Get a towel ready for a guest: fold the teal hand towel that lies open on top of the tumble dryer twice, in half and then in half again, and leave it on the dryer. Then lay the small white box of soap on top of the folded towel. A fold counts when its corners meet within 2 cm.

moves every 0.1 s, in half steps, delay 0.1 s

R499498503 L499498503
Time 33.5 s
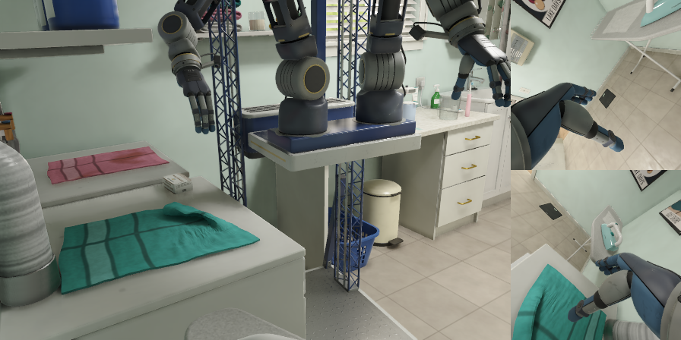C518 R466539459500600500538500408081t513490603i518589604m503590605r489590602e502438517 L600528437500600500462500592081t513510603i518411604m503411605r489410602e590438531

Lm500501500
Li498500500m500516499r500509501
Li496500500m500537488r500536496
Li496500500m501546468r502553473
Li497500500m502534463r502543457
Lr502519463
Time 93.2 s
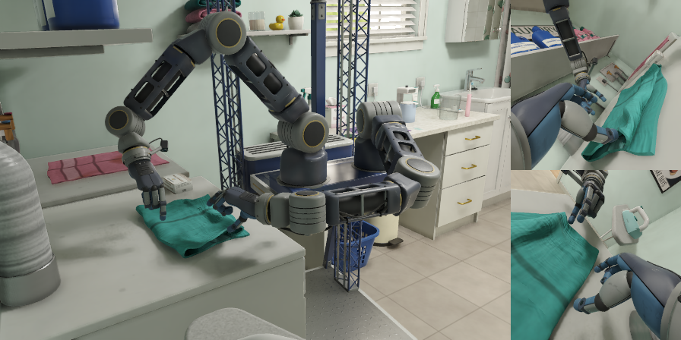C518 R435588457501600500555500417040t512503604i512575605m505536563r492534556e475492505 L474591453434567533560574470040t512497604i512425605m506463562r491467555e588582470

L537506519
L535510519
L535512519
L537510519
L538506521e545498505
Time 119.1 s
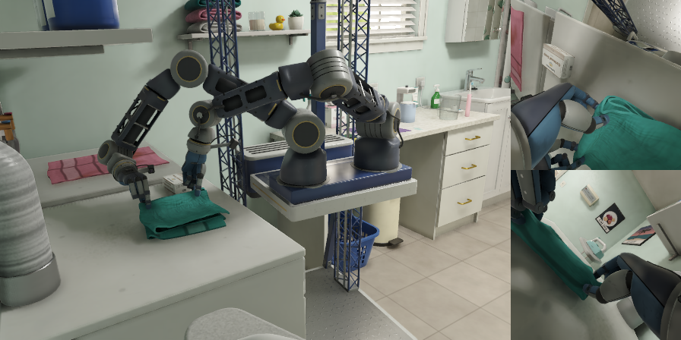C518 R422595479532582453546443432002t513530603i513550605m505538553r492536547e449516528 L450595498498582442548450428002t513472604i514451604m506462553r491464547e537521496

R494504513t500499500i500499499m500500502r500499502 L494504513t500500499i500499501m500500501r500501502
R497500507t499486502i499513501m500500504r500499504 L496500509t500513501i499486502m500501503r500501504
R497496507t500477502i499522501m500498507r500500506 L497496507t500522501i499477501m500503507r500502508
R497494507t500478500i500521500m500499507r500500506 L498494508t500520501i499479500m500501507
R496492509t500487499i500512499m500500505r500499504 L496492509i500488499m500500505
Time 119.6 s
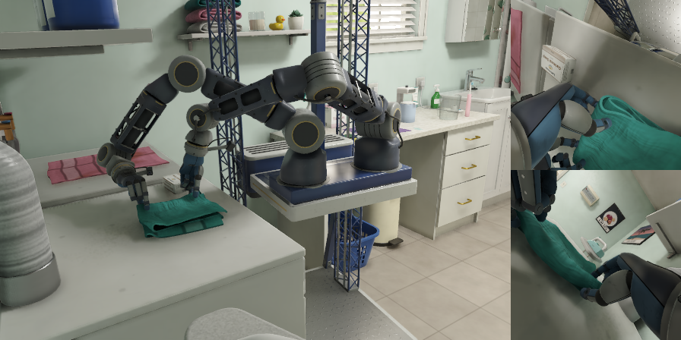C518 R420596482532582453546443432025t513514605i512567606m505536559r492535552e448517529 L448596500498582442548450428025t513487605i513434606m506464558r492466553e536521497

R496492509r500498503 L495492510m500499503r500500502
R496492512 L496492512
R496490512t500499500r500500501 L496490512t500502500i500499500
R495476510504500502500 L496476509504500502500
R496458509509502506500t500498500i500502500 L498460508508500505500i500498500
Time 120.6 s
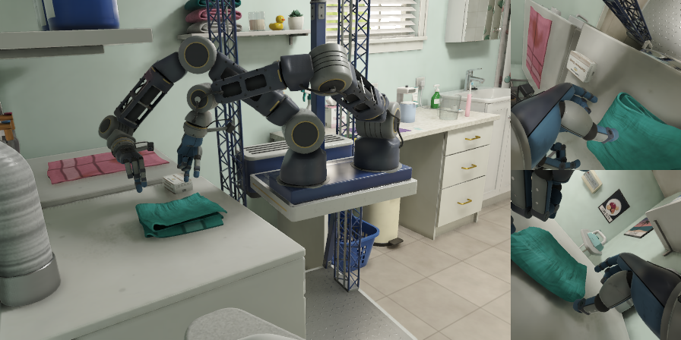C518 R419582491519590461538456419043t512501604i513577605m505537562r492534556e462499530 L450581501498588453556462427040t513497605i513425605m506463562r491466556e544515495

R520480560516552504500t500496500i500504500e570436495 L555466460521472499500
R519486563518554503500e571444501 L560472457522470501500
R519488563518556503500t500497500i500504500 L562474456522470501500
R520492565519558500500 L564478455522470501500
R520498565519558496500t500497500i500503500 L564482455522472501500e572498473
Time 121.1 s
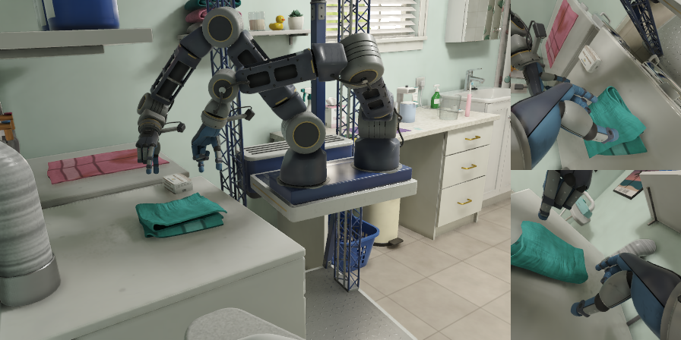C518 R423578507498596472494472404051t512496604i512583605m505537562r492534556e481484531 L466573490508596472575476438040t513497605i513425605m506463562r491466556e562511488

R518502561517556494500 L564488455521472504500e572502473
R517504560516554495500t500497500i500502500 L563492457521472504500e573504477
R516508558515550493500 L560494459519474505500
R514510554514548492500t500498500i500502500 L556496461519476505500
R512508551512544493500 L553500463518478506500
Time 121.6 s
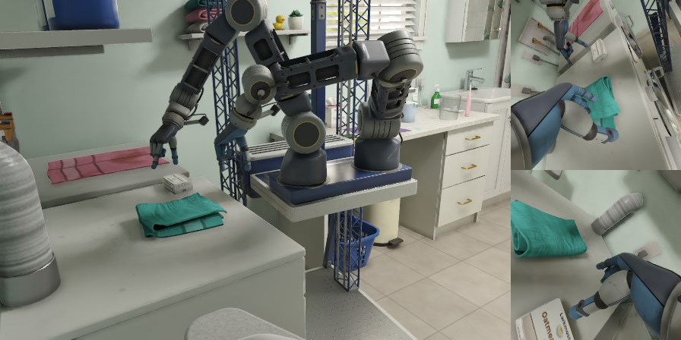C518 R427580523494599489447487416057t512492604i512585605m505537562r492534556e494477532 L482571479508599492589489456040t513497605i513425605m506463562r491466556e581512483

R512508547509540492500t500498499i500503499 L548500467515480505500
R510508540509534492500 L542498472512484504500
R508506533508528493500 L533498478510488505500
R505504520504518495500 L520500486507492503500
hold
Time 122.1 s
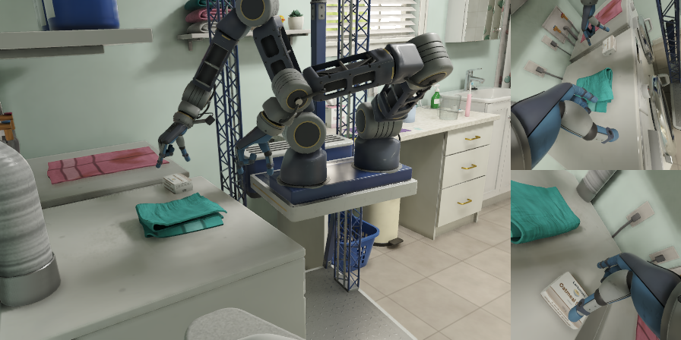C518 R430582534498600499422498437061t512490603i512589604m505537562r492534556e499476533 L493571471504600506595498469040t513497605i513425605m506463562r491466556e593514481

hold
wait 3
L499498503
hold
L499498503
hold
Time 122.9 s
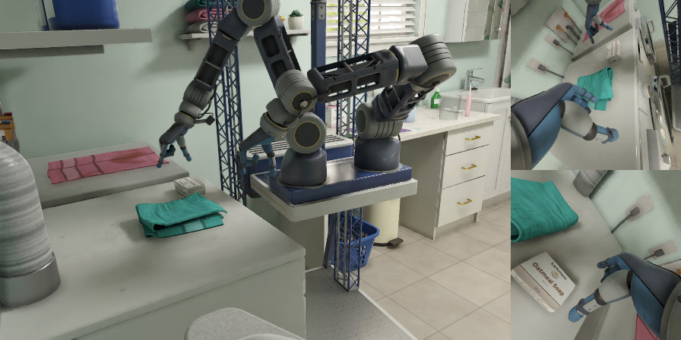C518 R430582534499600499421498438061t512490603i512589604m505537562r492534556e499476533 L493571471504600506595498470040t513497605i513425605m506463562r491466556e592514481

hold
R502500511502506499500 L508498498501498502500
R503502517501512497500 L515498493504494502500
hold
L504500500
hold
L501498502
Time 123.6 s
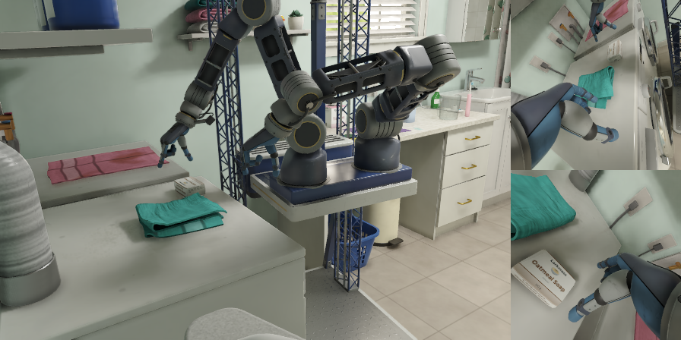C518 R430582536500600499418500442061t512490603i512589604m505537562r492534556e499475533 L495571470503600508596500472040t513497605i513425605m506463562r491466556e595515481

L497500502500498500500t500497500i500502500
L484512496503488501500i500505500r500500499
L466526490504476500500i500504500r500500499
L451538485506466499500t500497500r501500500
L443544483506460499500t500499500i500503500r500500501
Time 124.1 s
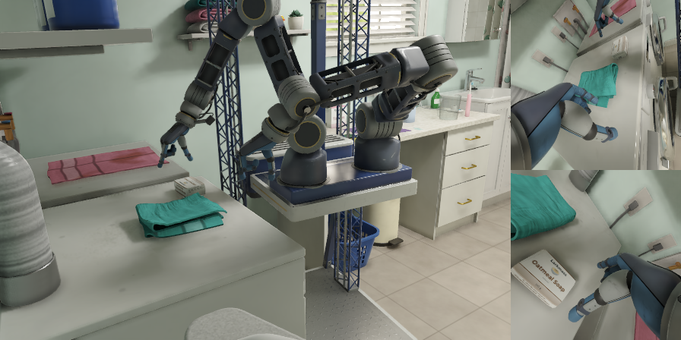C518 R430582536500600499418500442061t512490603i512589604m505537562r492534556e499475533 L490575468502599511599500484036t513494605i513429605m506463562r492466555e589514481

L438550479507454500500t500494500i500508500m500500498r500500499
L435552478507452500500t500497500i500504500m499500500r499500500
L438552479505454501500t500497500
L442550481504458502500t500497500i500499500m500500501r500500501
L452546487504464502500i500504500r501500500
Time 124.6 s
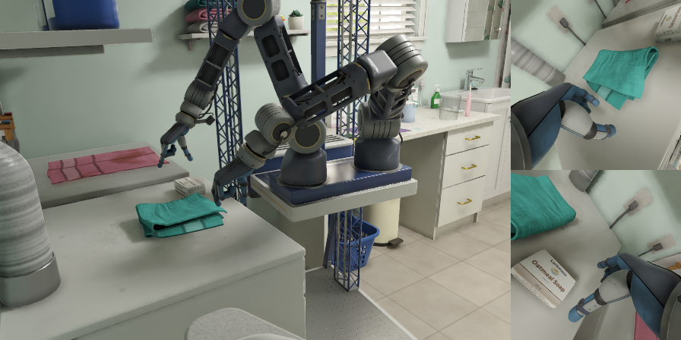C518 R430582536500600499418500442061t512490603i512589604m505537562r492534556e499475533 L474589462496598517597500525029t513490605i513434605m505463562r491466555e571514483

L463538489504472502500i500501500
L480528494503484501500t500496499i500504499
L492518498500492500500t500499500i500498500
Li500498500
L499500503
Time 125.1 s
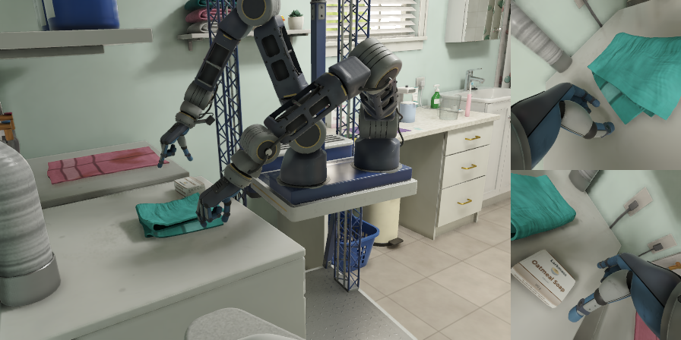C518 R430582536500600499418500442061t512490603i512589604m505537562r492534556e499475533 L467598460491598519591500542024t513486605i513436605m505463562r492466555e562515485

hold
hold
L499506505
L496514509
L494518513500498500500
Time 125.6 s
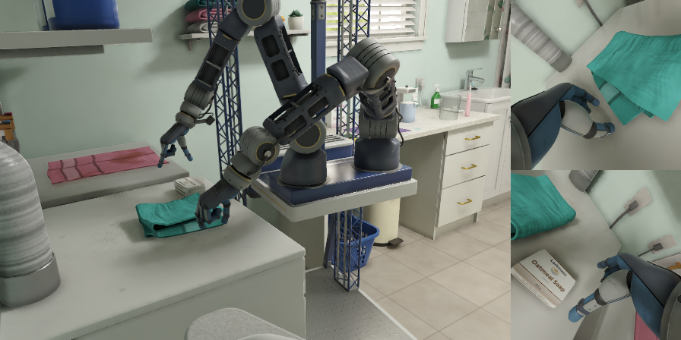C518 R430582536500600499418500442061t512490603i512589604m505537562r492534556e499475533 L466599461491598519591500542025t513487605i513434605m505463562r492466555e561515485

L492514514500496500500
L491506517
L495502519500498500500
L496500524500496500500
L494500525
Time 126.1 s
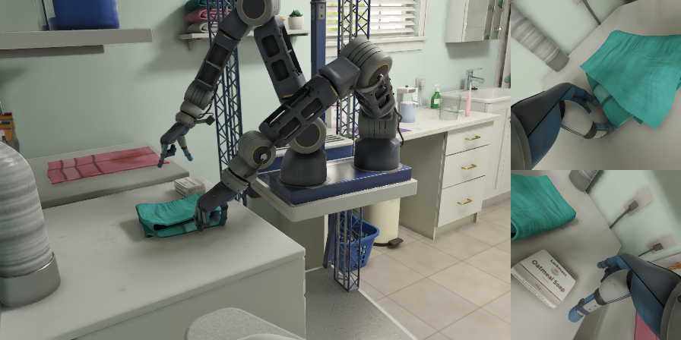C518 R430582536500600499418500442061t512490603i512589604m505537562r492534556e499475533 L464601465491598519589500545025t512487605i513434605m505463562r492466555e558513489

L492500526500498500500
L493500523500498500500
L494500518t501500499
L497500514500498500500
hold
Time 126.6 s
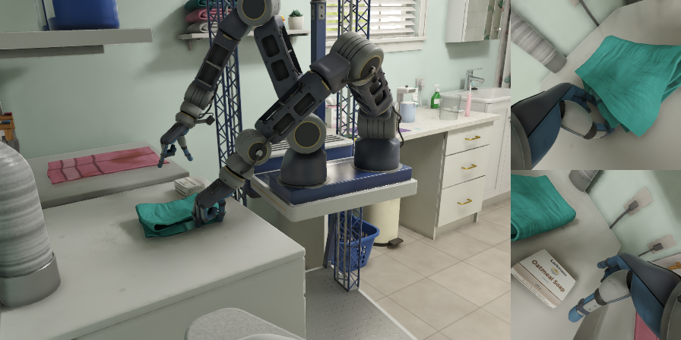C518 R430582536500600499418500442061t512490603i512589604m505537562r492534556e499475533 L462602469491598518588500547025t512487604i513434605m505463562r492466555e554510492

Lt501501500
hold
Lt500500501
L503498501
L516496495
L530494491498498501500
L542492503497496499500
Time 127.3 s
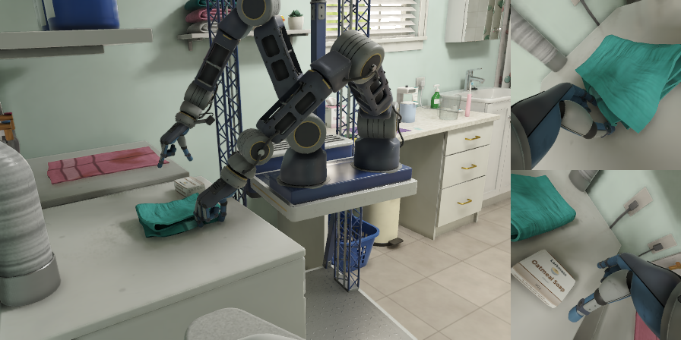C518 R430582536500600499418500442061t512490603i512589604m505537562r492534556e499475533 L465601469490598518588500547025t513487605i513434605m505463562r492466555e556509492

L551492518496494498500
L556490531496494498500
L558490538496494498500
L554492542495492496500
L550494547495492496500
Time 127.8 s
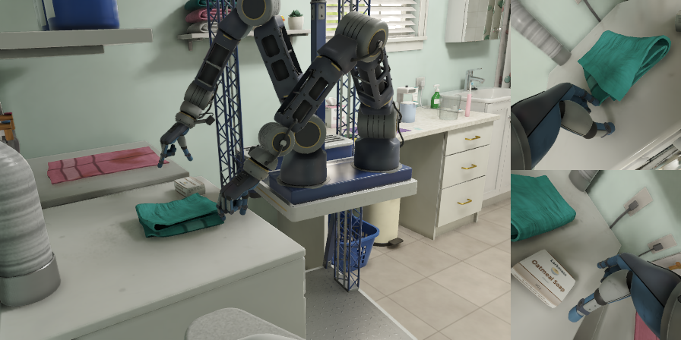C518 R430582536500600499418500442061t512490603i512589604m505537562r492534556e499475533 L480599476491599514585500553025t513487605i513434605m505463562r492466555e559496504

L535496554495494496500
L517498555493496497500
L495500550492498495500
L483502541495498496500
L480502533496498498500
